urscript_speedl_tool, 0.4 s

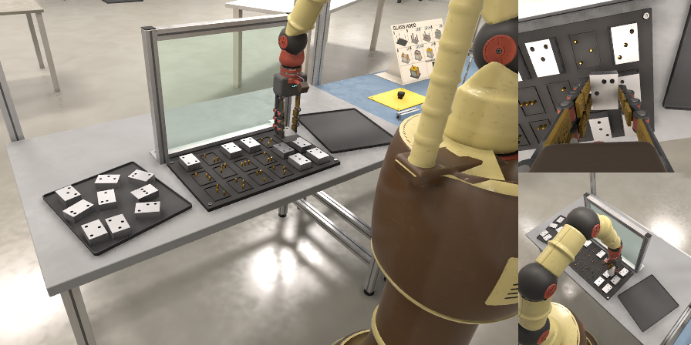R 109 561 1154, 1 100 0, 89 -1 45, 41. Base. Camera 648, 2 54 84, 100 -4 0

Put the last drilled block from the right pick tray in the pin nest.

speedl(in_tool([-0.052, -0.253, 0.002, 0.00, 0.01, -0.16]), a=5)
rq_move(194)
set_base([0.000, 0.000, 0.000])
